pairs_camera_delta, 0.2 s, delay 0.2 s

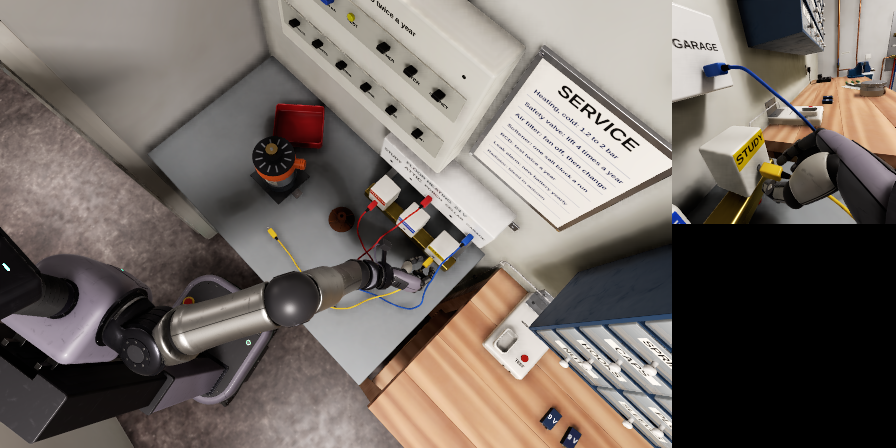R 221 101 1083, 61 -42 67, 69 70 -19, 13, tips 12 22 104, 13 57 105, 5 36 62, -8 34 55. Base. Camera 1154, 1 -27 -96

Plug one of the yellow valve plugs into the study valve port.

position x=-2 y=+3 z=+1 grip=-9 thumb thumb_x=+0 thumb_y=+5 thumb_z=+0 index index_x=+1 index_y=-7 index_z=+0 middle middle_x=+0 middle_y=+0 middle_z=+1 ring ring_x=+0 ring_y=+0 ring_z=+1 | base forward=+0 left=+0 turn_left=+0.0
